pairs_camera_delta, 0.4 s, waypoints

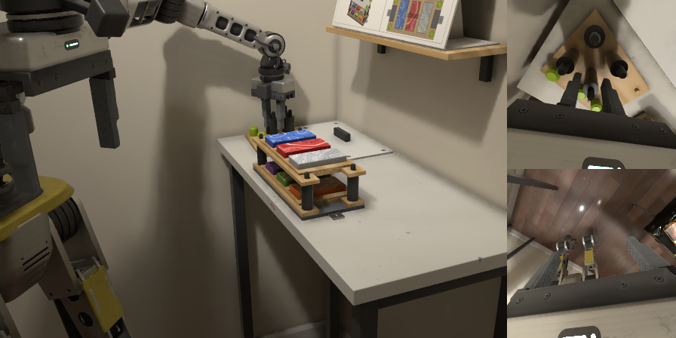R -177 -13 520, 5 93 37, -37 36 -86, 110. L 55 -121 1427, 6 93 37, 75 20 -63, 34. Base. Camera 465, -5 -93 -37

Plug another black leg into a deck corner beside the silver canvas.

R: position x=+0 y=+0 z=+0 | L: position x=+0 y=+0 z=+0 rotation rx=+0.3 ry=+0.1 rz=-0.1 grip=-21 | base forward=+0 left=+0 turn_left=+0.0
